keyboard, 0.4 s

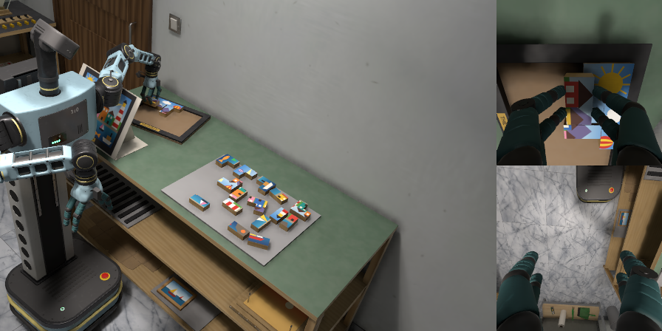R -335 1011 1022, -1 100 0, 57 0 82, 112, tips 19 -66 131, 19 66 131, -19 66 131, -19 -66 131. L -330 1233 2135, -1 100 0, 42 1 91, 34, tips 18 25 130, 19 -26 131, -19 -25 131, -19 25 131. Base. Camera 1301, 9 59 80, 99 -15 0

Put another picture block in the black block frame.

R> a3 r1 L> a1 r1 l1 x15 B -8 -9 0.2
